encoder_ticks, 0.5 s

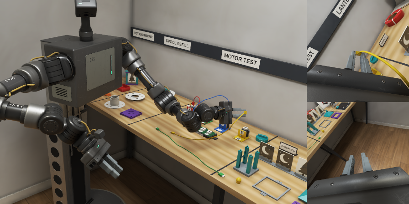R joints 106 84 -122 129 -27 -28 -77, 509 -406 995, 74 20 -64, 26 -97 0, 22. L joints 46 3 -45 59 78 -37 116, 753 323 999, 71 70 -9, 22 -34 -91, 16. Torso joints 750. Base. Camera 1020 -1119 1615, -44 81 -38, 87 48 3
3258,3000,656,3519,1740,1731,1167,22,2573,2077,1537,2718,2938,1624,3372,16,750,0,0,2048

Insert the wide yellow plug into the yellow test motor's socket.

3259,3001,656,3520,1739,1731,1168,22,2659,1968,1809,2514,2931,1702,3596,0,750,0,0,2048
